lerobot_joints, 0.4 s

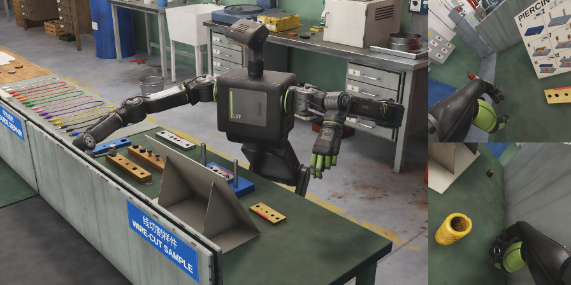R joints 80 42 -84 43 114 -51 -61, 674 -353 22, 18 -8 -98, 67 74 6, 17, tips 15 27 124, 24 60 126, 6 59 126, -10 40 66, -21 39 60. L joints 95 85 -71 114 82 -79 30, 436 396 209, 0 0 -100, -100 -1 0, 33, tips 15 -23 124, 23 -70 126, 6 -70 125, -10 -40 66, -21 -39 59. Torso joints 368. Base. Camera 1825 773 939, -81 -43 -41, -46 89 -3
{"right_j1.pos": 79.9, "right_j2.pos": 41.5, "right_j3.pos": -84.1, "right_j4.pos": 43.3, "right_j5.pos": 113.9, "right_j6.pos": -50.9, "right_j7.pos": -61.2, "right_grip.pos": 18, "right_thumb_x.pos": 14.8, "right_thumb_y.pos": 27.3, "right_thumb_z.pos": 124.3, "right_index_x.pos": 23.9, "right_index_y.pos": 60.0, "right_index_z.pos": 125.7, "right_middle_x.pos": 6.2, "right_middle_y.pos": 58.5, "right_middle_z.pos": 126.0, "right_ring_x.pos": -9.7, "right_ring_y.pos": 40.0, "right_ring_z.pos": 65.9, "right_little_x.pos": -21.4, "right_little_y.pos": 38.7, "right_little_z.pos": 59.6, "left_j1.pos": 94.8, "left_j2.pos": 84.8, "left_j3.pos": -71.2, "left_j4.pos": 113.7, "left_j5.pos": 81.9, "left_j6.pos": -79.2, "left_j7.pos": 29.5, "left_grip.pos": 34, "left_thumb_x.pos": 14.7, "left_thumb_y.pos": -22.7, "left_thumb_z.pos": 124.0, "left_index_x.pos": 23.4, "left_index_y.pos": -70.5, "left_index_z.pos": 125.6, "left_middle_x.pos": 5.9, "left_middle_y.pos": -70.3, "left_middle_z.pos": 125.2, "left_ring_x.pos": -9.8, "left_ring_y.pos": -39.8, "left_ring_z.pos": 66.1, "left_little_x.pos": -21.4, "left_little_y.pos": -38.7, "left_little_z.pos": 59.4, "t1.pos": 367.7, "forward.pos": 0.0, "left.pos": 0.0, "turn_left.pos": 0.0}

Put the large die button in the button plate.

{"right_j1.pos": 79.9, "right_j2.pos": 41.5, "right_j3.pos": -84.1, "right_j4.pos": 43.3, "right_j5.pos": 113.9, "right_j6.pos": -50.9, "right_j7.pos": -61.2, "right_grip.pos": 0, "right_thumb_x.pos": 15.8, "right_thumb_y.pos": 42.3, "right_thumb_z.pos": 121.3, "right_index_x.pos": 22.9, "right_index_y.pos": 53.0, "right_index_z.pos": 123.7, "right_middle_x.pos": 6.2, "right_middle_y.pos": 55.5, "right_middle_z.pos": 123.6, "right_ring_x.pos": -9.7, "right_ring_y.pos": 40.1, "right_ring_z.pos": 61.7, "right_little_x.pos": -20.3, "right_little_y.pos": 39.2, "right_little_z.pos": 55.4, "left_j1.pos": 94.8, "left_j2.pos": 84.7, "left_j3.pos": -71.2, "left_j4.pos": 113.7, "left_j5.pos": 81.9, "left_j6.pos": -79.2, "left_j7.pos": 29.5, "left_grip.pos": 34, "left_thumb_x.pos": 14.5, "left_thumb_y.pos": -22.8, "left_thumb_z.pos": 124.0, "left_index_x.pos": 23.4, "left_index_y.pos": -70.1, "left_index_z.pos": 125.1, "left_middle_x.pos": 5.9, "left_middle_y.pos": -70.2, "left_middle_z.pos": 124.8, "left_ring_x.pos": -9.9, "left_ring_y.pos": -39.8, "left_ring_z.pos": 66.2, "left_little_x.pos": -21.0, "left_little_y.pos": -38.9, "left_little_z.pos": 58.8, "t1.pos": 367.7, "forward.pos": 0.0, "left.pos": 0.0, "turn_left.pos": 0.0}
